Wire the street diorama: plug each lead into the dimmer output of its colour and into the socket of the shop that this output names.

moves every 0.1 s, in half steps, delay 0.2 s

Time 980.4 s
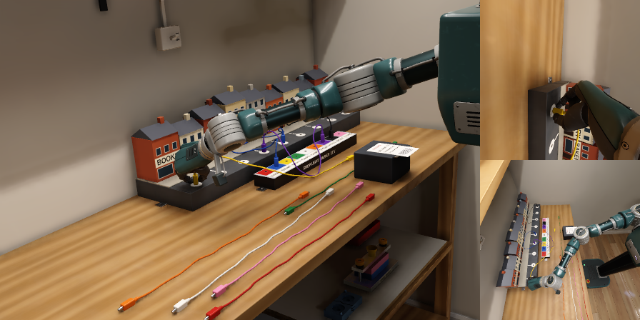C518 R464614577506571570400502506004t514535624i515563627m507545563r490543556l478541551e565561562

R501494496i500499500m499499507r500497504l501499506
R502478484m499500505r500499505
R507456473t501501500m500500505r500500505l501499505
R527438487t501504499i501496499l500500502
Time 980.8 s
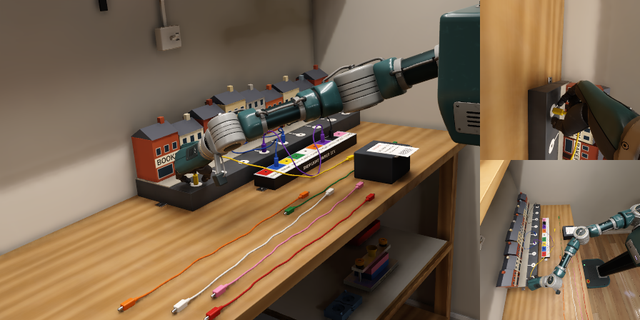C518 R464614577506571570400502506015t514527624i515569625m507543569r490541561l478540555e565561562

R548434512t502514497i502486497m500500499r500501499l500500499
R569444538t500503500i500496499m500500501r500500501l501500500
R586458548501502498500t501512497i502487496m500500498r500500498l501500499e565486584
R596472555501508498500t499492502i499507502m500500501r500500501l500500501e568486579
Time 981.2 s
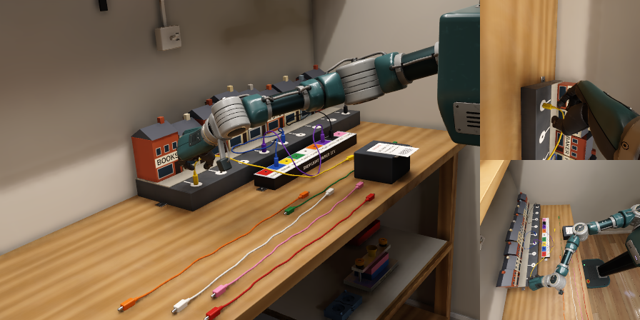C518 R469603575505571570400501506007t515531623i516563624m506543573r490541565l478539559e568558569

R598480556500512500500r500500501
R596488555500518500500
R596494555501524498500
R595498557501530498500
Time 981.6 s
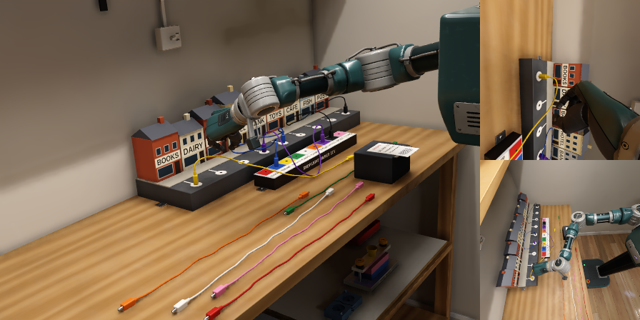C518 R487596586508571570400501510007t515531624i516563625m506543573r490540565l479539559e583555586

R595500557501532498500e559498535
R595504557500530500500
R595506557500530500500
R595508557501530498500
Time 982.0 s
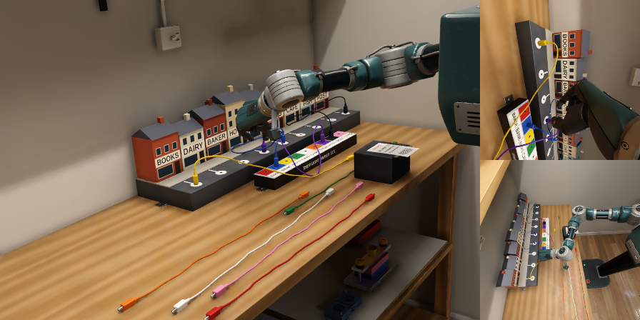C518 R507595597520571568404501528012t515527624i516566626m506543574r490540566l478539559e596556594

R593510555501530498500
R593514555501530498500e564498521
R592514557500530500500
R590518556500530500500
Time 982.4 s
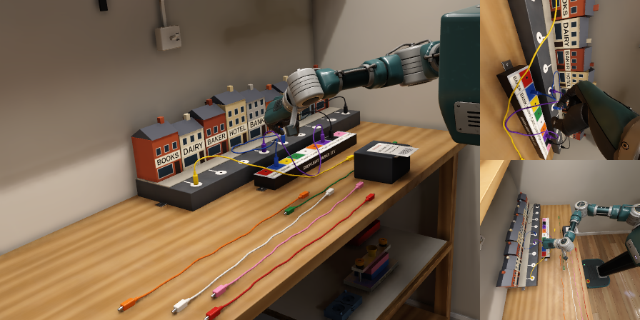C518 R528597609534571562412501547012t515527624i516566626m506543574r490540566l478539559e610557600

R590522556501530498500
R590528553503528500500
R588532552502526501500e564498507
R582540550500518500500
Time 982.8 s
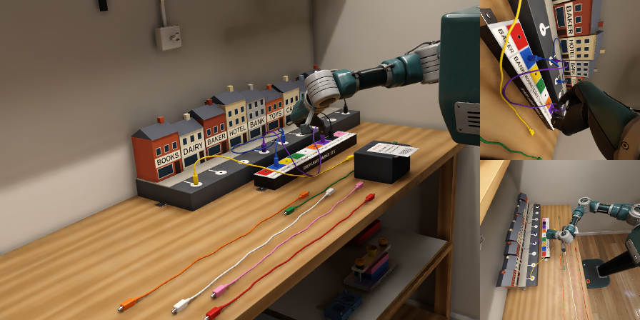C518 R547601621546571553424501565012t515527624i516566626m506543574r490540566l478539559e623557603

R573544543
R553544529500502500500
R533536516
R513522507
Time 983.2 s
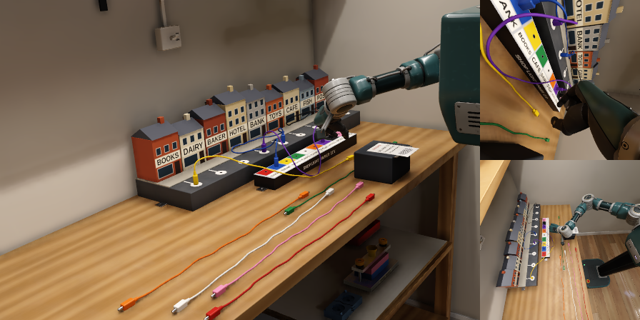C518 R565609632553571547433500574012t515527624i516566626m506543574r490540566l478539559e637557604

hold
hold
hold
hold
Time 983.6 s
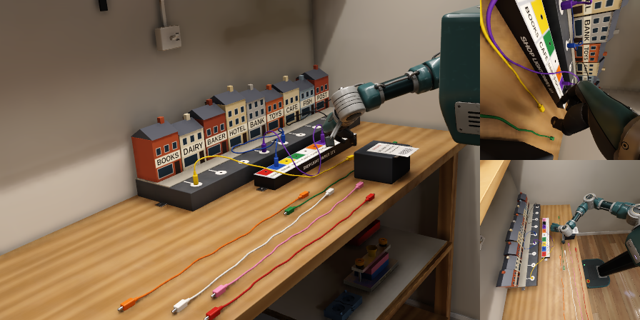C518 R569614634553571547433500574012t515527624i516566626m506543574r490540566l478539559e641558603

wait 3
R500498497
hold
hold
R499516504501504498500
R501532513501506498500
R502542514500506500500
R503540512500504500500
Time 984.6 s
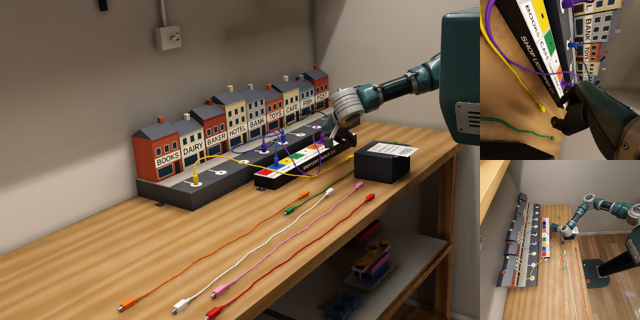C518 R569616635554570547435500576012t515527624i516566626m506543574r490540566l478539559e640559603

R506534509
R507526507500502500500
R508522506
R509520504
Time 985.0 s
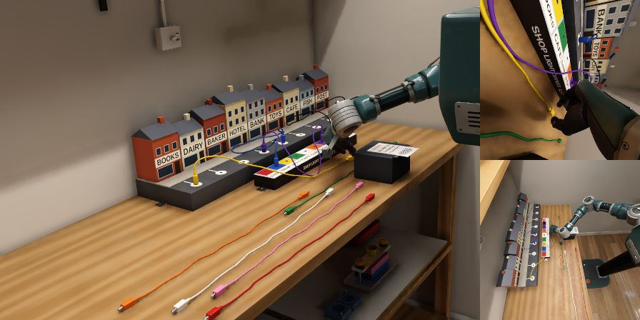C518 R570624638555570545437500577012t515527624i516566626m506543574r490540566l478539559e638562602

R506512502
hold
hold
hold
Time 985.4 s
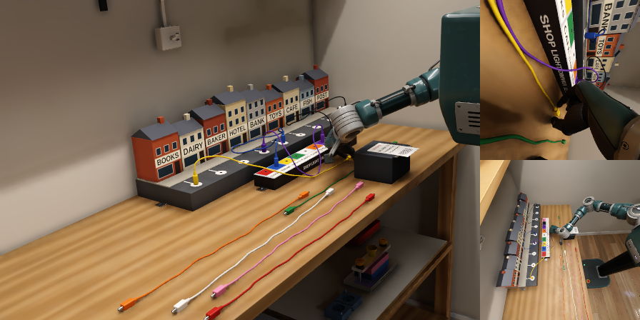C518 R571628639555570545437500578012t515527624i515565625m506543574r490540566l478539559e639564601

Rt500503500i500498500
Rt500505500i500495500
Rt500505500
Rt500505500i500494500
Rt500504500i501494500
Rt500504500i501493500
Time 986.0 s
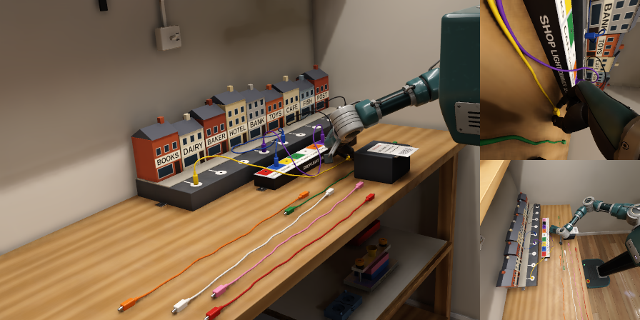C518 R571628639555570545437500578006t515532624i515563626m506543574r490540566l478539559e639564601

Rt500504500i501492499
Rt500501500i501494499
Rt501512496i502485495m500500499r500500499l500500499
Rt503523490i505475488m500500497r500500497l501500497
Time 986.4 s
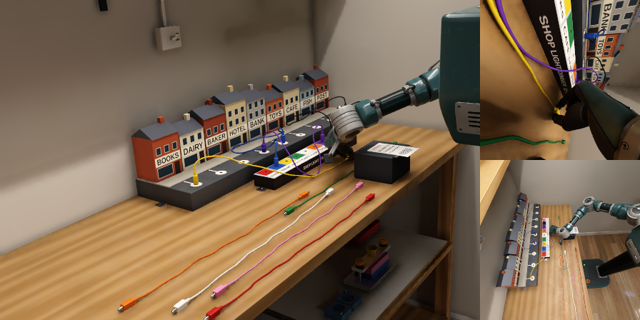C518 R571628639555570545437500578002t515535625i515559627m506543574r490540566l478539559e639564601

Rt504531485i507468483
Rm500500497r500500497
Rm500500497r500500497l501500498
Rm500500497l500500498
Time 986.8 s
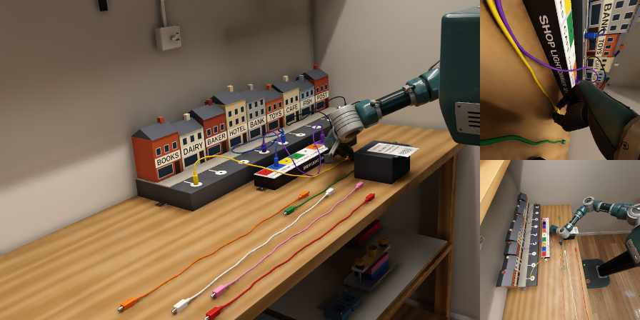C518 R571628639555570545437500578000t515537624i516557626m506543571r490540563l479539557e639564601

Rt504529487m500500497r500500497l500500498
Rm500500497r500500497l500500498
hold
Rm500500497r500501497l500501498
hold
R501498496
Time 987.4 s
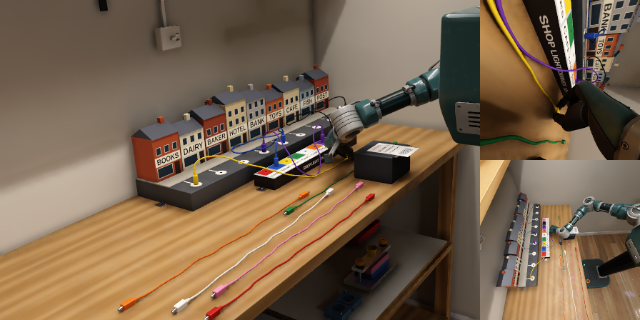C518 R571628639555570545437500578000t515537624i516557626m507544566r490540558l479540553e639564601

R501480496498502506500t504529486m500501498r499501499l500501499e506484505
R500460497496504512500
R497446498493508520500t504526488i506471486r499501499l500501499
R494446495489510529500t502519493i504478491m500501499r500501499l500501499
R487446493488512533500t502513495i503484494
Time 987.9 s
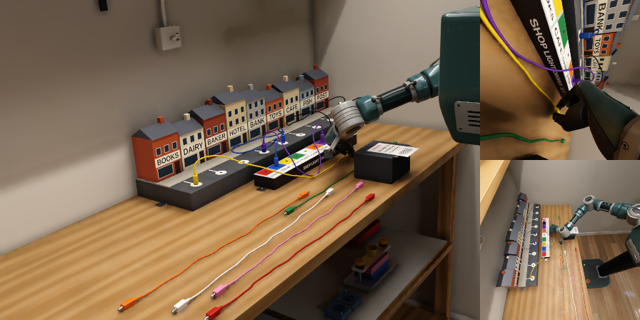C518 R571624639553573543438499578000t515537624i516557626m507545563r490542557l478541551e640561602

R484450491487512535500t502513496r500501499
R478454489487512535500
R473456486487512535500r500501500
R470458483487512535500
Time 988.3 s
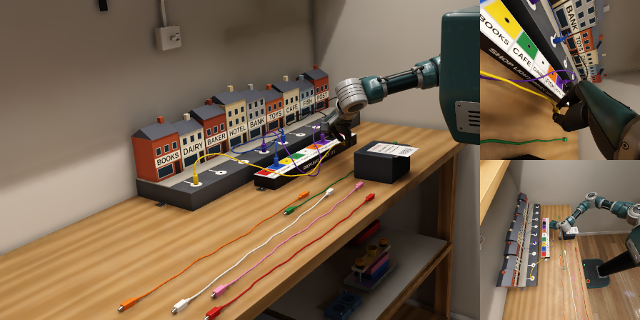C518 R568614638538586533445492583000t515536624i516558626m507546562r490542556l478542551e646557603

R467460481487512535500
R464466481487512535500
R462470480487512538500
R462474480487512538500e503500500
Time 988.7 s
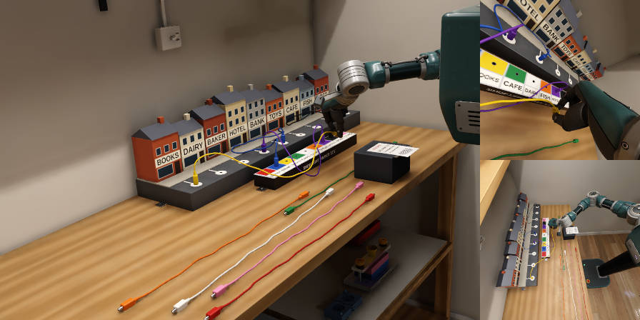C518 R561606635517596522455488589001t515536624i517557626m507546562r490543556l478542551e648556603

R462478480487514535500
R461482479487512535500
R460490476487512535500
R462494477487512535500
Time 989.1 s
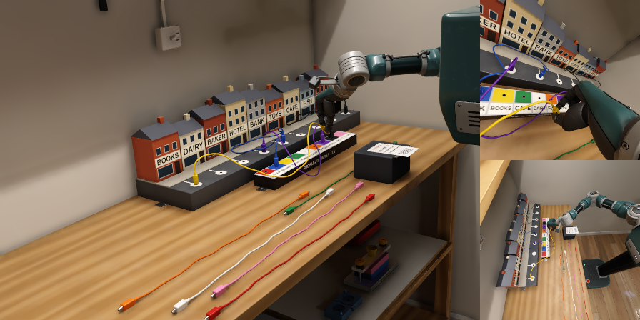C518 R552601631493599513467486593001t515536624i517557626m507546562r490543556l478542551e648556603

R464500479487512535500
R466506483486512537500t503515495
R469512485486512537500
R473518486487512535500e509520491
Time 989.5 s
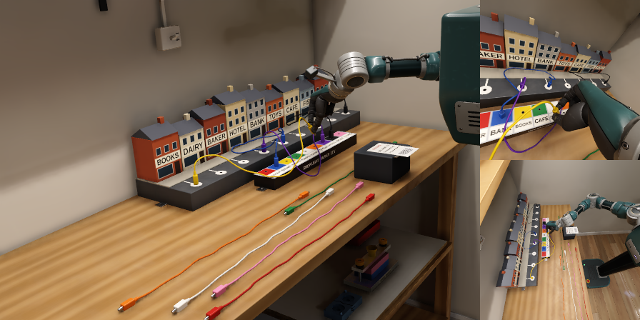C518 R543600627469595505479488597001t515536624i517557626m507546562r490543556l478542551e648560602

R476524485489512536500
R481532489488512533500
R487534491489510532500
R492530494491508526500
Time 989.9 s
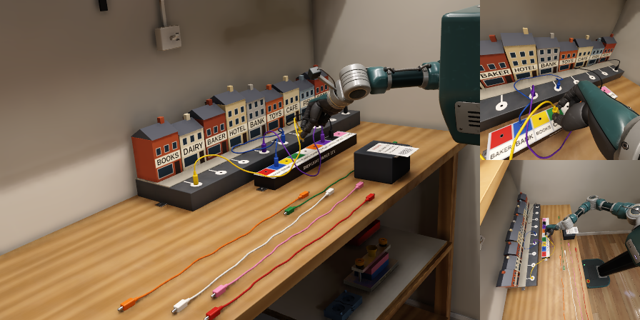C518 R536603624445584501490493599001t516536624i517557626m507546562r490543556l478542551e649564600

R495522496494506518500
R497510498497504510500
hold
hold
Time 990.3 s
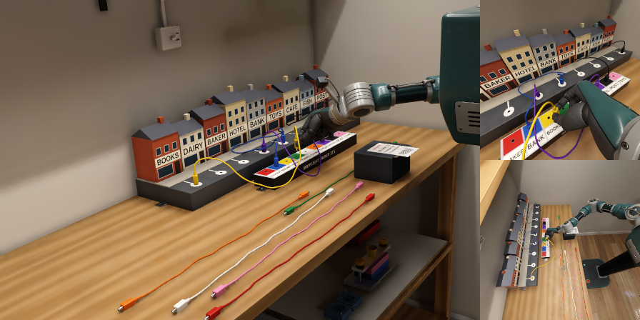C518 R534609623431572499497498600001t516536624i517557626m507546562r490543556l478542551e651570597

hold
hold
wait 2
R485508497498500499500
R470516498
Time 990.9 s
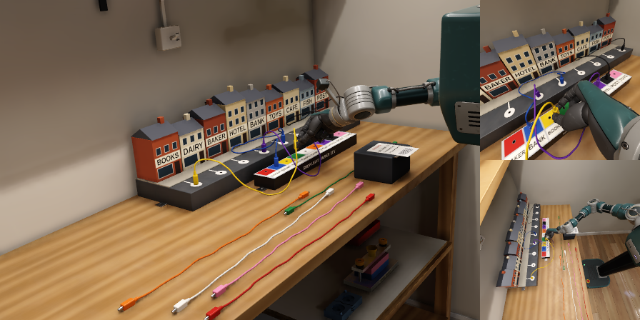C518 R533610623430571499498499600001t516536624i517557626m507546562r490543556l478542551e651571596

R465520497497500500500
R471518499497500500500
R484516498
R495514496
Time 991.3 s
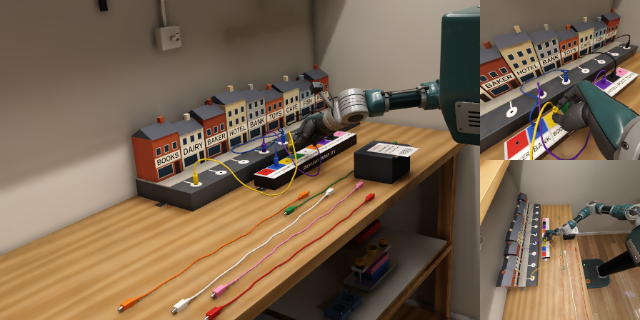C518 R528613623430571498498500600001t516536624i517557626m507546562r490543556l478542551e646574596

R501514496e497500500
R501512496
R500506497
Rt502517494i502483494
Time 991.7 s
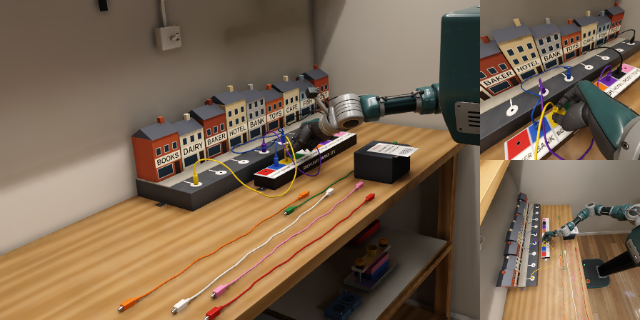C518 R526616623430571498498501600001t516536624i517557626m507546562r490543556l478542551e644575595

Rt502520492i503480492
Rt503523491i504477490
Rt503525489i504474488
Rt503527488i504471486
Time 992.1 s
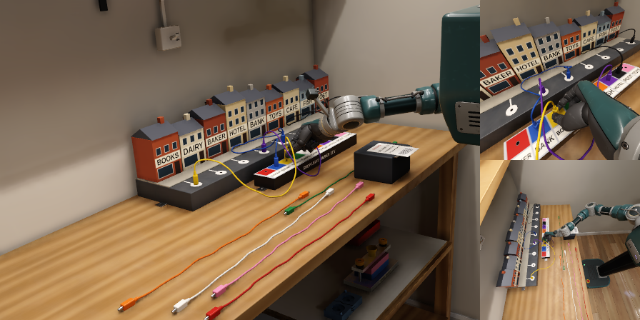C518 R526616623430571498498501600000t517536624i517557626m507546562r490543556l478542551e644575595

Rt503530486i506469484
hold
R501504496
R500510493502500497500
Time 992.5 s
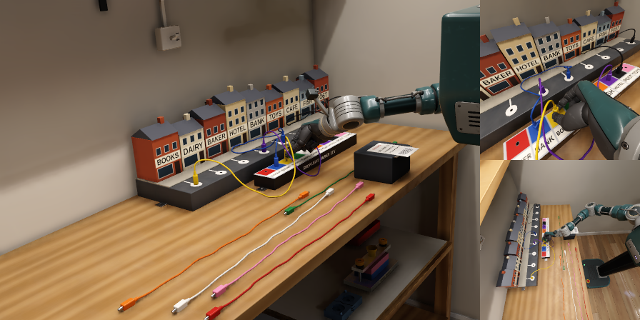C518 R526616623430571498498501600000t517537624i516557626m507546562r490543556l478542551e644575595

R499516492505500496500
R497522490
R500526490
hold
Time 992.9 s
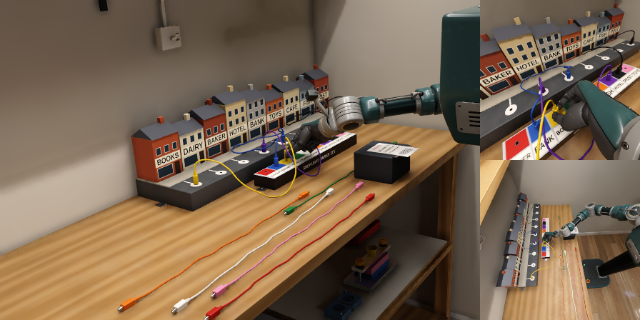C518 R526617623430572500498499600000t517537624i516557626m507546562r490543556l478542551e643576595

hold
hold
R499522492498500496500t501530486i506466482
R499524492t501531484i507465480
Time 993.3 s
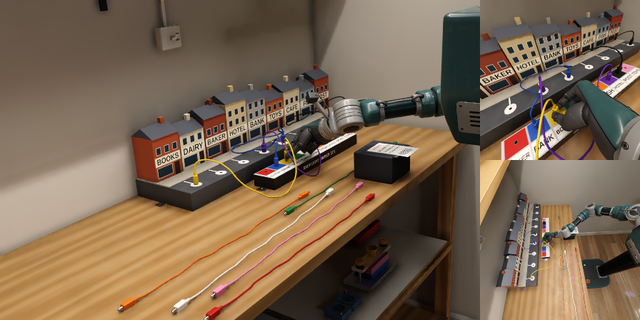C518 R526618623430571500498497600000t518537624i516558626m507546562r490543556l478542551e643577595

R500524493498500499500t502532484i507464480
R501526491500500503500
R499524492497500493500
R494520491495498484500
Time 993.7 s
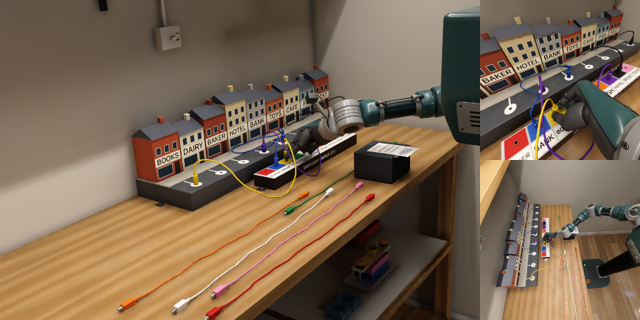C518 R526618623429571501498497600000t518538623i516558626m507546562r490543556l478542551e643577594

R496516492495498489500
R499518492497500500500
R499518492498500503500
hold
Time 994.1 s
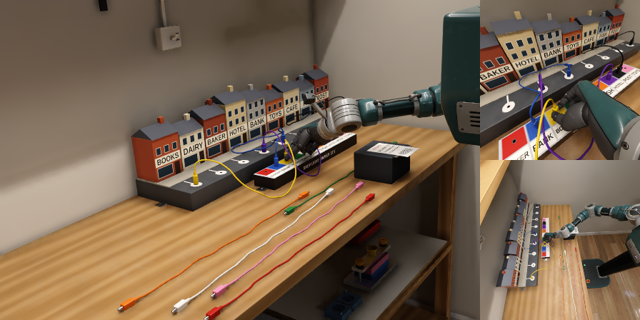C518 R526619623433574500498498600000t519538624i516557626m507546562r490543556l478542551e642577595

hold
R499520494
R499522494
R499522494
Rt500531485i507465481
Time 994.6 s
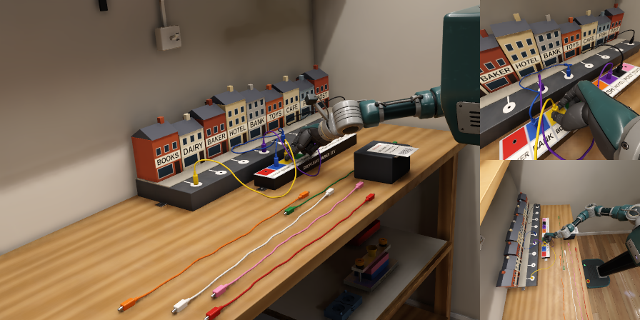C518 R526619623431572500498498600000t519538624i516557626m507546562r490543556l478542551e643577594

R498514496
R500504497
R500498497
R500494497
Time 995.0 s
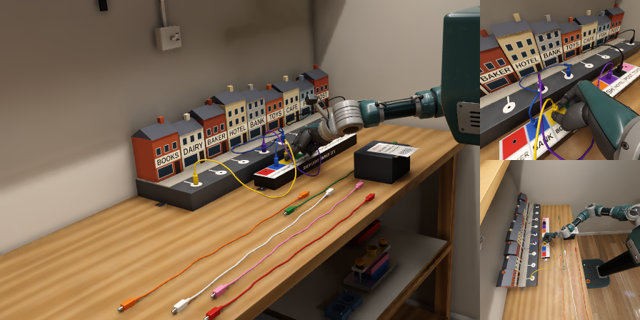C518 R526619623431572500498498600000t519537624i516557626m507546562r490543556l478542551e643577594

R501494496
hold
Rt501525489i506472486
Rt500517494i504480492m500500499r500500499
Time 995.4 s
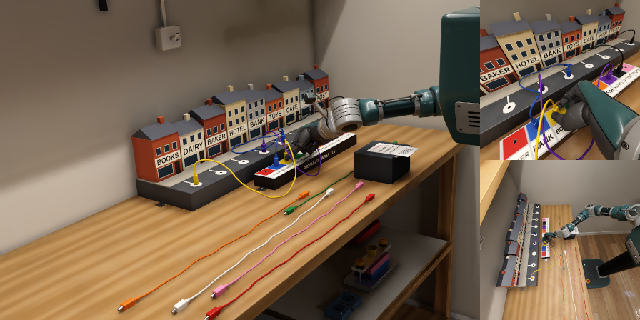C518 R526619623432573499498499600000t518537624i516557626m507546562r490543556l478542551e643577595

Ri504479491
Rt501521491i503475489m500499500
Rt502525489i499473486
Rt504528487i501470484m500500501r500500501
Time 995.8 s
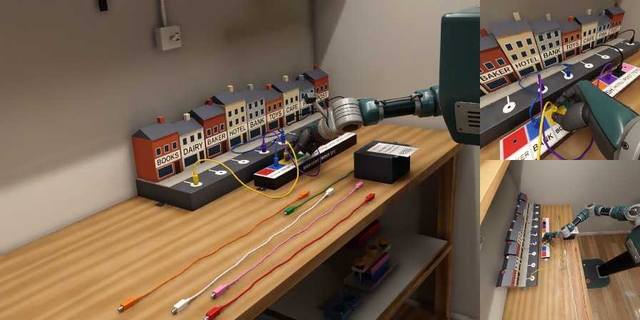C518 R527618623432573499498499600000t517536624i522557626m507546562r490543555l478542550e643577595

Rt505524490i503474488
Rt507528487i505471485
R502504497t508531485i506468483
R502506497t505524490i504475489
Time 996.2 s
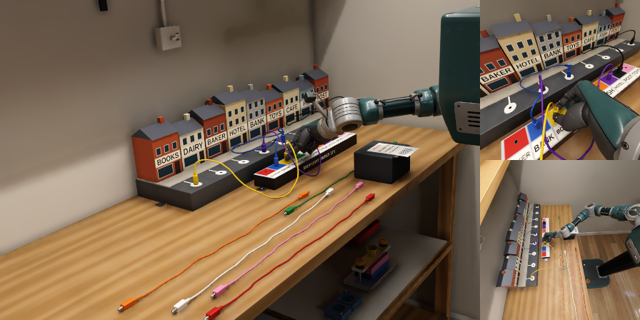C518 R526618623431573499498499600000t515537624i516557626m507545562r490543556l478542550e643576595

Rt501507498i501493498
R501504496t499499500i500501500
Rt499498500i500501500
Rt499498500i500501500
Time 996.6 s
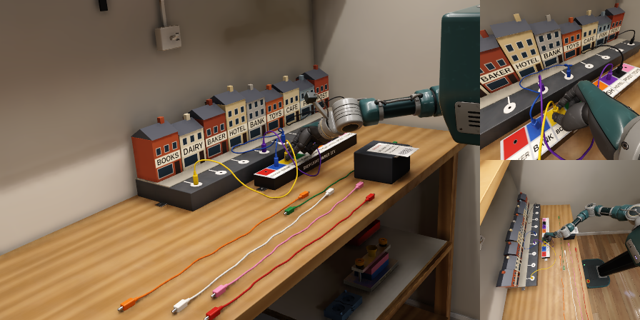C518 R526618623431573499498499600001t516536624i517558626m507545563r490543556l478542551e643577595

Rt499497500i500501500
Rt499494500i499506499m500500502r500499502l500499501
Rt499492500i498510498m500498504r500497503l500499503
Rt500494500i499507499m500498508r500498506l501498506
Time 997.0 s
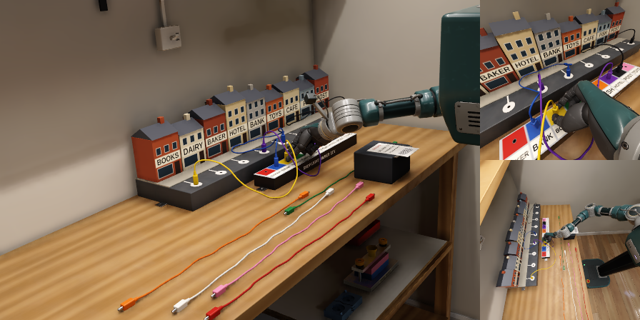C518 R526619623432573499498499600005t515533624i516561627m507545563r490543556l478542551e643577594

Ri499503500m500499504r500500504l500499504
R504494498t501500500i500498500m500500502r500500503
R517474497501500498500t500501500m500500502r500500502l500500502e516478512
R527454497504498495500
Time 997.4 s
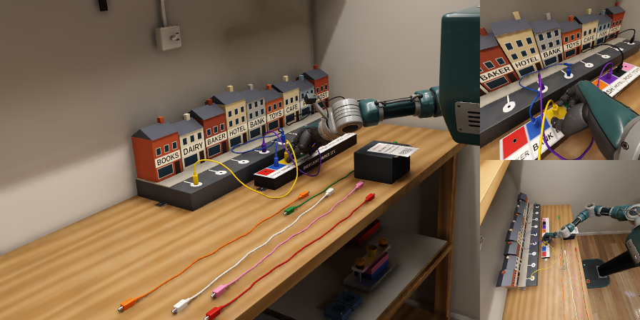C518 R526619622432573499498499600015t515526624i515569625m507543569r490541562l478540556e643577594

R519442491508494486500r500500502
R500442480510490475500m499500502r500500502l501500502
R483442465513486468500m499500502r500500502
R472446453515484466500m500500502
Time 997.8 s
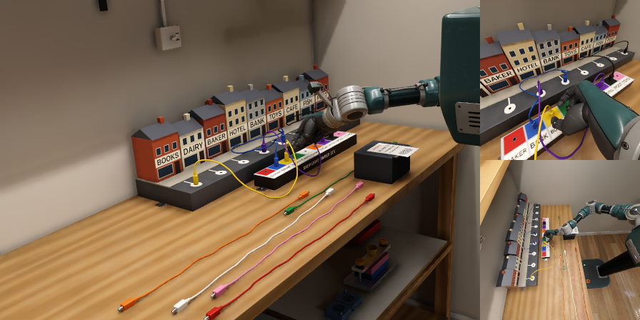C518 R530610622436577500495496600013t515527624i515567625m507543571r490541564l478540557e646572597

R467454439516484465500m500500502r500500501l500499501
R462460430516486465500m500501502e415484505
R456468421516486465500e402484498
R453474414515486466500e395484491
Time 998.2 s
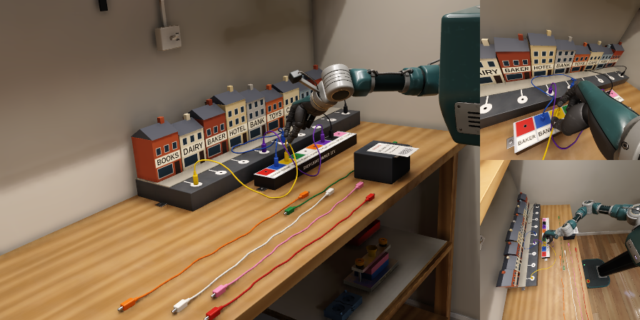C518 R525600612457590503482489598013t515527624i515567625m506543573r490541566l479539559e635568600

R453484409515486466500
R453488409516486465500
R450494409516484465500
R451500410515484466500
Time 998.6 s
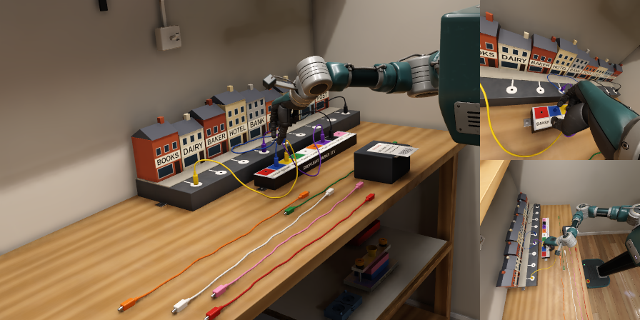C518 R516596595480598509469485594013t515527624i515567625m506544574r490541566l478539560e613565598

R455506413516486467500e400482450
R457510419516486467500e407482445
R461516427516486465500e416484442
R467524439515486466500e428488443
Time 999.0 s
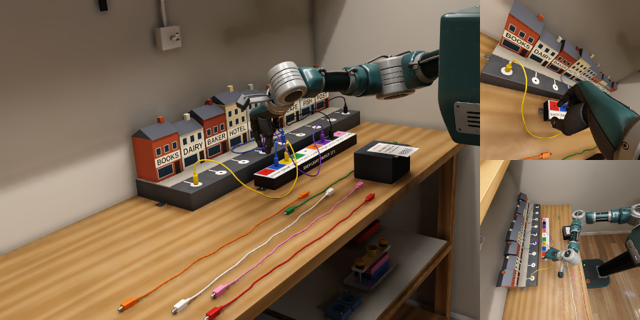C518 R507596577503598520456484588013t515527624i515567625m506544574r490541566l479539560e591562589

R475526452515486469500
R481526464514486471500
R489522477510490475500
R494516488506494485500
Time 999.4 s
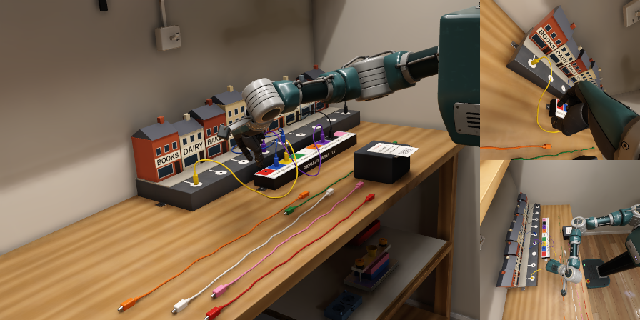C518 R501601566524592531443487581013t515527624i515567625m506544574r490541566l479539560e576559578

R498510496503496492500
hold
hold
hold
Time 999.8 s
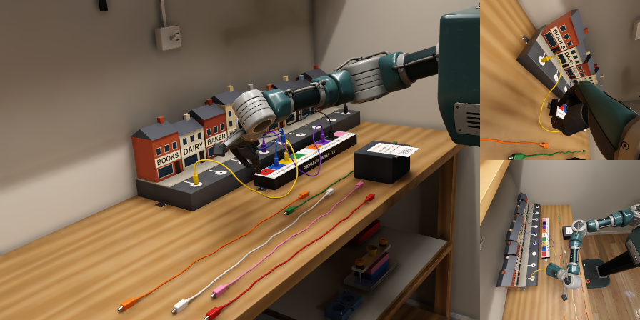C518 R500604564532588536439490578013t515527624i515567625m506544574r490541566l479539560e571559572

hold
hold
R502502497
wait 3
B500499500
